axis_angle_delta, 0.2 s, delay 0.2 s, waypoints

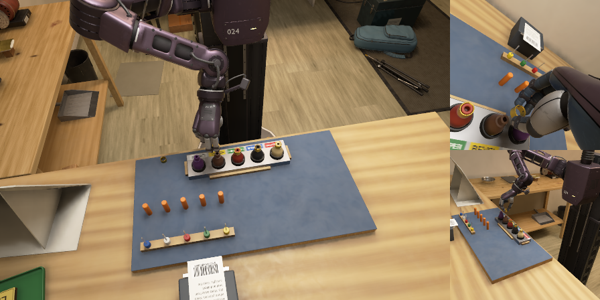R 462 -137 132, 2 -1 -100, 94 -33 2, 10, tips 13 29 105, 21 52 105, 5 50 105, -9 35 47, -18 35 43. Base. Camera 914 -144 719, -59 4 -81, 15 99 -6

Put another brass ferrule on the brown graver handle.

position: 0.0 0.2 -0.5; rotation: 0.57 0.10 0.81 0.2; gripper: 0.0; thumb: 0.1 1.1 -0.3; index: -0.1 -0.7 -0.2; middle: 0.0 -0.5 -0.2; ring: 0.1 -0.1 0.0; little: 0.1 -0.1 0.1
base: 0.0 0.0 0.0
